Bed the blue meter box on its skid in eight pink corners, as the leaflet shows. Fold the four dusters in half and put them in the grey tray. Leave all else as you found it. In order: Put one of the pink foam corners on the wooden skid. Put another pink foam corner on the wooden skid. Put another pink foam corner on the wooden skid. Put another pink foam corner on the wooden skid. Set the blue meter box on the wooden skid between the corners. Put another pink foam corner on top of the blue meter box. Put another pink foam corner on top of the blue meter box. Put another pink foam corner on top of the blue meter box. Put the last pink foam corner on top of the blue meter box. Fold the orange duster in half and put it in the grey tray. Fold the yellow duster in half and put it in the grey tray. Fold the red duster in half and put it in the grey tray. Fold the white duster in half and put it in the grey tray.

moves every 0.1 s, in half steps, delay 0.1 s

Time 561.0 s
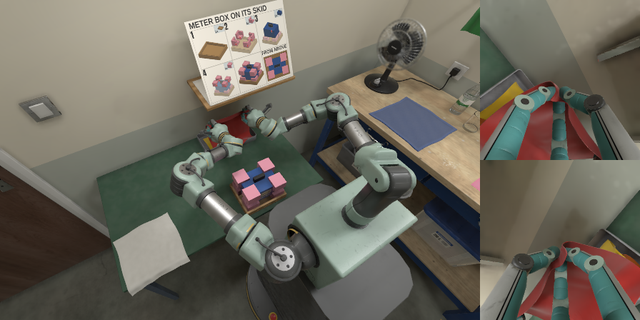C554 R507695473451531582516595474000t500491648i505506648m494505649e600649428 L465694449452531582484405527002t500507648i507494648m492493649e459651344

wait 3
R501498498 L501496498
R496498503 L496498503
R494500508498500499500 L493498510
R489502514 L488500516
R487504518496500498500 L485502522498500499500
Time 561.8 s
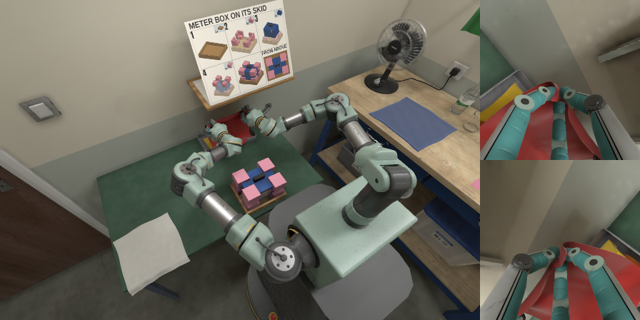C554 R505696475451531582516595473000t500491648i505506648m494505649e599649428 L463695450452531582484405527002t500507648i507494648m492493649e459651345

R485504522 L484502523
R485502522 L483502525498500499500
R485504522498500499500 L484502523498500499500
R486504520496500498500 L484502523
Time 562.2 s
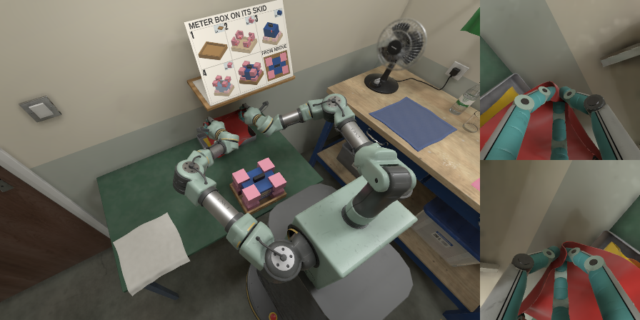C554 R502697479452533581517594472000t500491648i505506648m494505649e596650427 L460696455452533581483405528002t500507648i507494648m492493649e461651347

R486506520 L484504523496500498500
R486506520496500498500 L483506525
R486508520 L484506523496500498500
R486510520496500498500 L484508523497500496500
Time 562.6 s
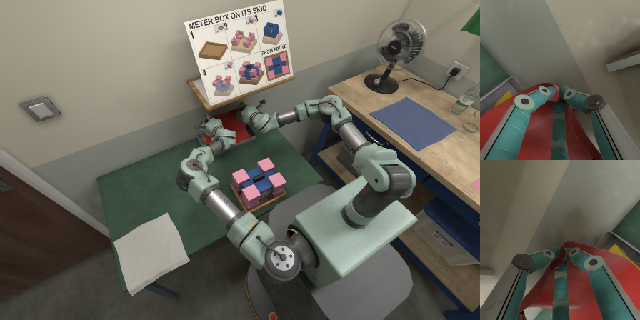C554 R499699483452535580518594470000t500491648i505506648m494505649e593651426 L457697460452535581483406530002t500507648i507494648m492493649e464652349

R486512520 L485508522
R487512518497500496500 L485510522496500498500
R493508514 L488508516
R496504509 L495504511498500499500
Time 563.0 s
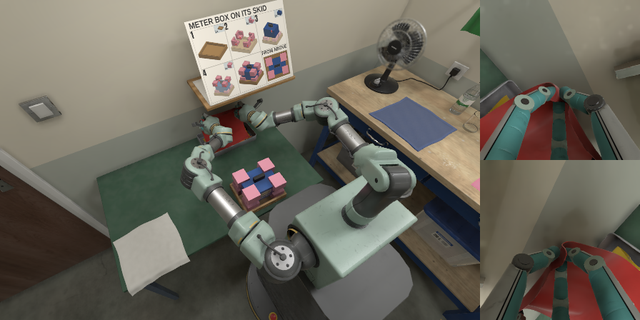C554 R497702487453537580519593468000t500491648i505506648m494505649e589652425 L454700464452537580481407532002t500507648i507494648m492493649e467653352

hold
R500498500 L501498498
hold
hold
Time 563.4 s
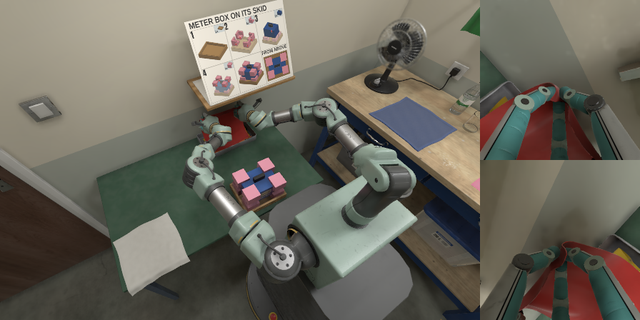C554 R496702488453537580519593468000t500491648i505506648m494505649e588653425 L454700465453537580481407532002t500507648i507494648m492493649e467654353

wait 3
R504496497
hold
L502496496
hold
hold
R500502500498500499500 L500502500498500499500
R498510504495500497500 L499510502496500498500
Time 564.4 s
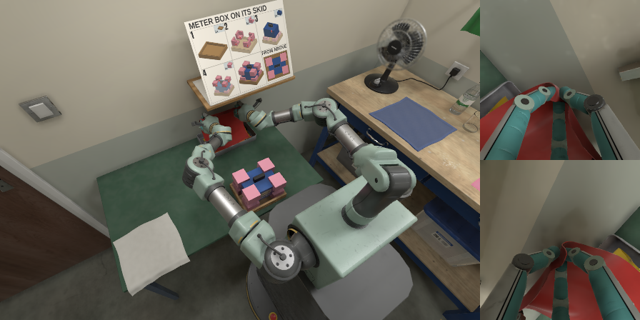C554 R496702488453538580519593468000t500491648i505506648m494505649e588653425 L454700465453537580481407532002t500507648i507494648m492493649e467654353

R496522509491500496500 L499524506493500496500
R496528513489502495500 L497532510489500495500
R495534515487500494500 L497538512488500492500
R493536514487500494500 L495538511487500491500
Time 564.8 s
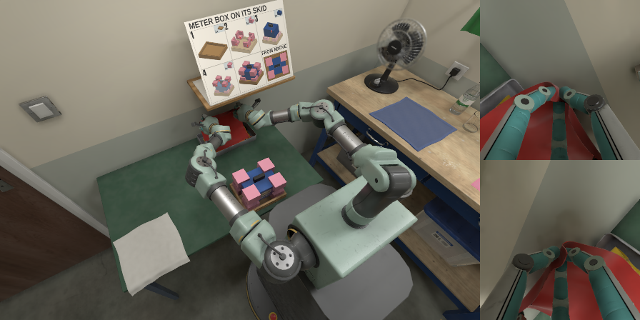C554 R495707491455544577522590462000t500491648i505506648m494505649e585655424 L453706467454544577478410537002t500507648i507494648m492493649e470656355

R497536512487500494500 L496538507487500491500
R497536505487500494500 L499536502486500493500
R502534501487500491500 L503536495486500493500
R504534493487500491500 L507532490486500493500
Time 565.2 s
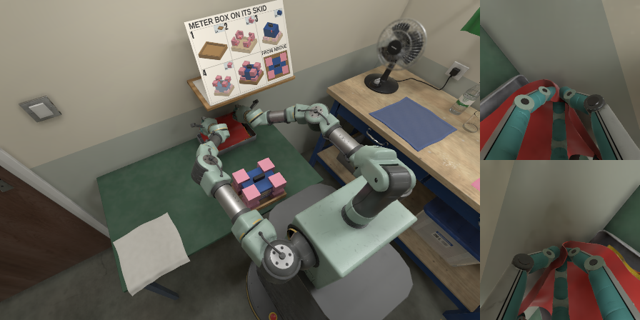C554 R494715493457552573526585455000t500491648i505506648m494505649e580658422 L452714469457552573473415545002t500507648i507494648m492493649e474658358

R511524481487500491500 L513524478487500491500e507498504
R519514471487500491500 L518514467488500492500
R523506462488500492500e510480507 L522506460488500492500
R525504459487500494500 L523506458487500494500
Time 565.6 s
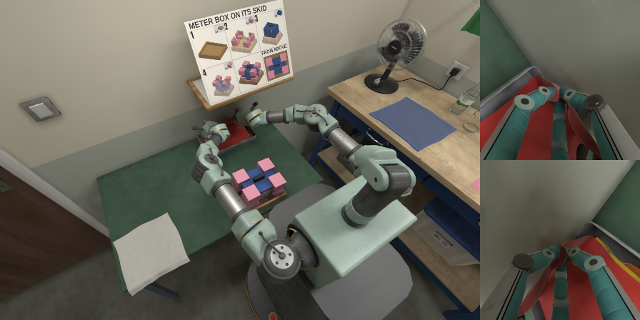C554 R496719489459560569531580448000t500491648i505506648m494505649e581656422 L455718464459560569469420552002t500507648i507494648m492493649e473656357

R525510459487500494500 L522510460487500494500
R523512462487500494500 L524514460487500494500
R522520464488500492500 L520520463488500492500
R519520465488500492500 L519522465488500492500
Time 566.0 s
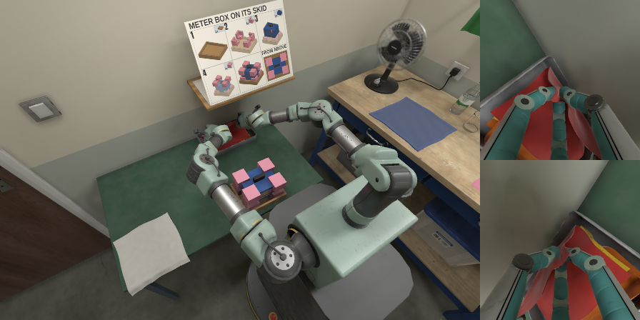C554 R501722482462567564534574442000t500491648i505506648m494505649e584653423 L459721457462567564466425557002t500507648i507494648m492493649e470653355

R517524466490500493500 L518526467489500495500
R517526470489500495500 L518528469489500495500
R517528475489500495500 L515530474489500495500
R515526478489500495500 L511528477490500493500
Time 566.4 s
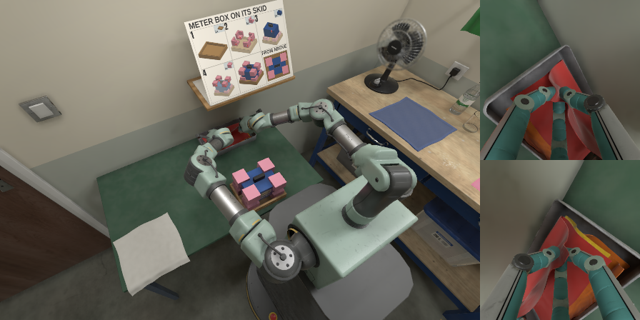C554 R503727477465572559537569437000t500491648i505505648m494505649e586653424 L462726452465572559463431562002t500507648i507494648m492493649e469654354

R511520483492500494500 L511520483492500494500
R506512487 L506512487
R504504493 L504504493
R503500495
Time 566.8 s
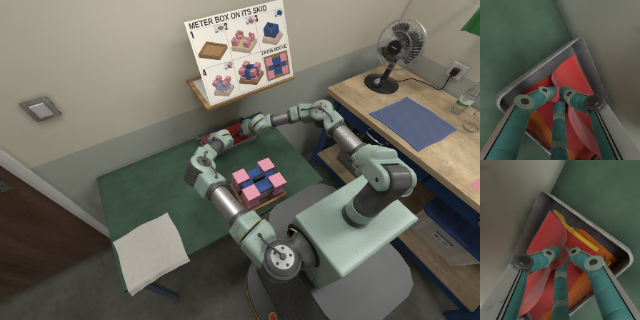C554 R504730475467576556538566435000t500491648i505505648m494505649e586654424 L463730450467575557461434565002t500507648i507494648m492493649e468655354

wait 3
Rt500510495i490492493m512491492 Lt500490494i489508493m511509492
Rt500502497i499497496m503497495 Lt500499497i498504496m503504495
Rt500492498i509502498m492503497 Lt500510498i507498498m494499497
Rt500489499i512505499m489505498 Lt500512499i510496499m491496499
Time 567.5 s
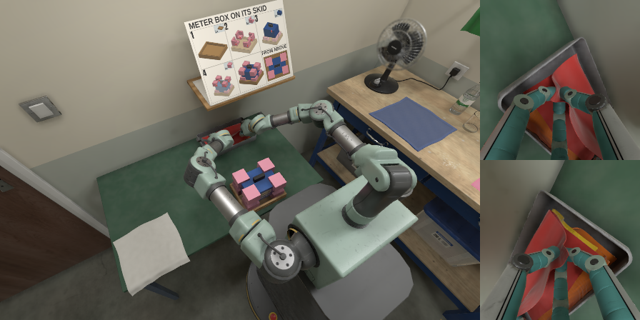C554 R504731475467576556538566435003t500489647i507505646m493505647e586654424 L463730450467575557461434565004t500509647i508494646m491494646e468655354

Rt500489499i513506500m488506499 Lt500513499i511495500m491495500
Rt500494500i507504501m493503501 Lt500506500i507497501m494497501
Rt500499500 Li503499500m498499500
Rm500500501
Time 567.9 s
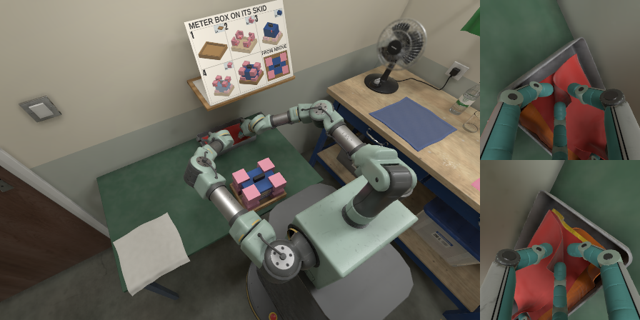C554 R504731475467575556538566435025t500479646i518510646m482510646e586654424 L463730450467575557461434565025t500521646i518490647m482490646e468655354

R504494497t500500501 L504496495
R505492494 L505492494
R508484488t500498500i501500500m499501500 L506484487t500501500i501499500m498499500
R511476481 L510476480
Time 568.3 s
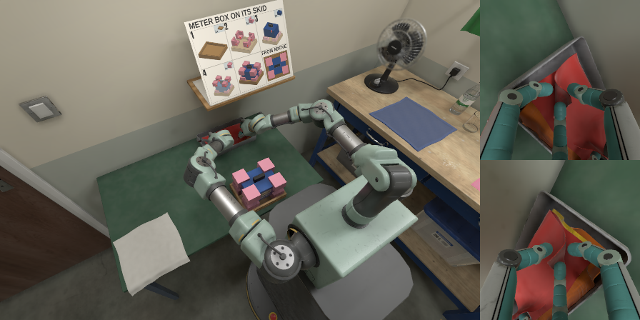C554 R505730474467575556538566435025t500479647i518511647m482510647e586653424 L463729449467575557462434565025t500521646i518490646m482490646e468654353

R518464473498500499500t500497500i502501500m497502500 L517466470497500501500t500503500i502498500m497498500
R522454464496502498500t500498500i502501500 L521458461494500499500
R526448460491502496500t500498500i502502500e518448500 L524448456491500496500t500503500i503499500m498499500e490448484
R528442456487500494500i502501500 L527444453488500492500i502499500
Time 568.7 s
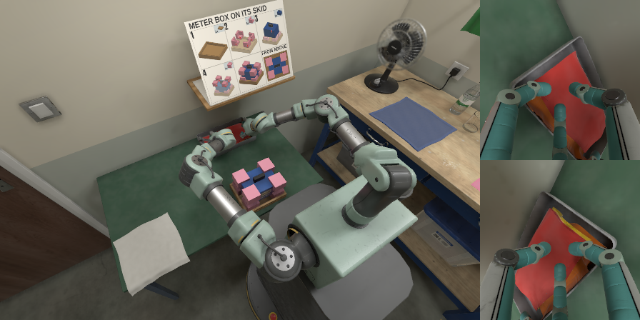C554 R508723469468577555539564433031t500476647i520512647m480512647e590646425 L466723444467577555461436567031t500524646i520488646m480488646e465647350

R530440452486500493500t500498500i502501500m498501500 L528440451487500491500t500502500i502499500m498499500
R529436450485500490500 L526438451485500490500m499499500
R529438450485500490500t500498500i502501500m498501500 L528438451484500492500t500502500i502499500m498499500
R528438451485500490500 L528438451484500492500
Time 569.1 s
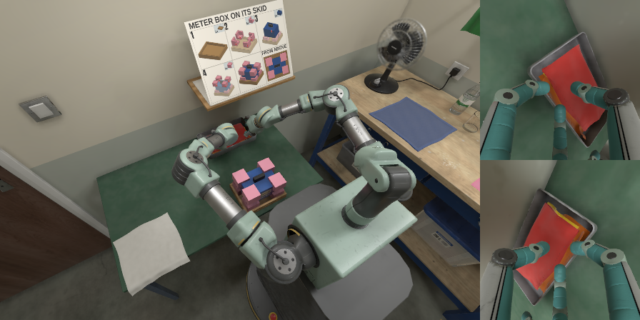C554 R514712460472583548542556428035t500474647i522513647m478513647e595634424 L471712435472583548458444572035t500526646i522487646m478487646e464636346

R529442454485500490500t500498500i502501500m498501500 L528440451484500492500i502499500
R527444458487500491500 L526444455487500491500t500501500m499499500
R524452460488500492500 L521452461488500492500t500501500m499499500
R520458468489500495500 L518460469490500493500
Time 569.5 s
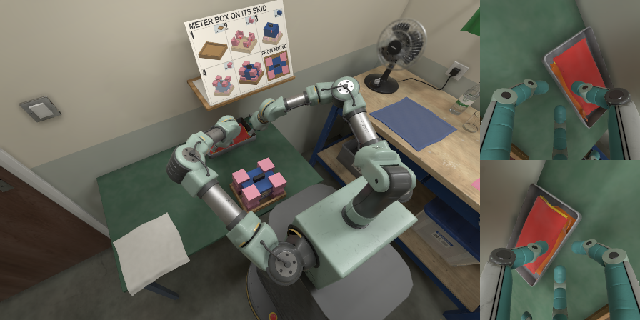C554 R519703452476588541545547424039t500473647i524514647m476514647e599626423 L476703427476588541455453576038t500527646i524487646m477486646e463627342

R515468474491500496500 L512470475491500496500
R511476481493500496500 L511476481493500496500
R508484488 L509484487
hold
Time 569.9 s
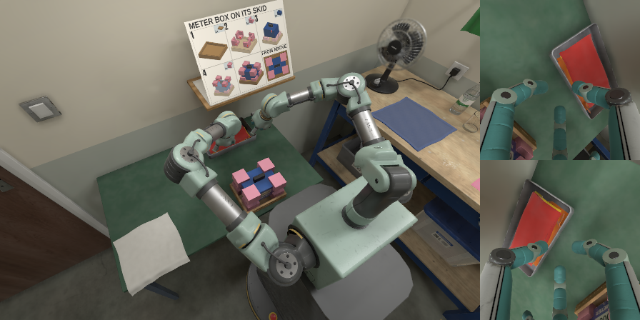C554 R521698449478591536545542422039t500472647i524514647m476514647e601622422 L478698423478591537454457578039t500527646i524486646m476486646e463623340

hold
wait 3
B499501500
B498506500
B495513500
